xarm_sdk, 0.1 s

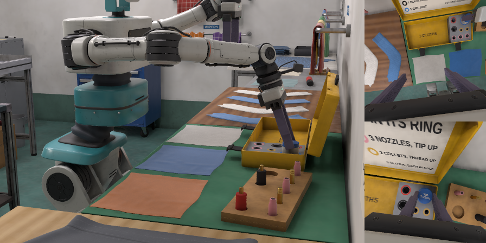R 643 -140 872, 34 0 -94, 0 -100 0, 45. L 413 155 1092, 0 0 -100, 0 -100 0, 128. Base. Camera 740 -1544 1265, -28 93 -23, 96 28 -1
right.set_servo_cartesian([643.5, -140.4, 872.1, 179.8, -19.6, 0.2])
right.set_gripper_position(298)
left.set_servo_cartesian([412.6, 155.2, 1091.7, 180.0, 0.0, 0.1])
left.set_gripper_position(850)
base.move(0.0, 0.0, 0.0)

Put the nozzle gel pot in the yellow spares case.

right.set_servo_cartesian([643.4, -140.4, 863.9, 179.7, -19.7, 0.2])
right.set_gripper_position(260)
base.move(0.1, 0.0, 0.0)
